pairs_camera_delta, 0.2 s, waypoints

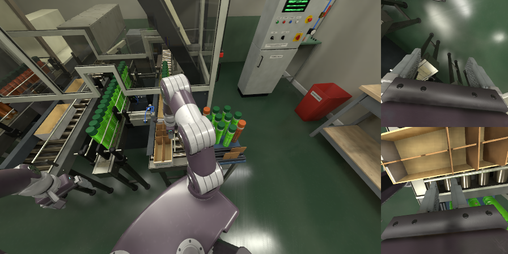R -132 52 853, -9 63 77, -11 -78 62, 28. L -483 285 536, 0 62 79, -71 56 -43, 94. Base. Head -45 52. Camera 907, 0 -62 -79

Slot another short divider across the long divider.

R: position x=+51 y=+18 z=-13 rotation rx=-1.1 ry=+0.0 rz=+0.0 | L: position x=+0 y=+0 z=+0 rotation rx=+0.1 ry=-0.1 rz=+0.1 | base forward=+0 left=+0 turn_left=+0.0
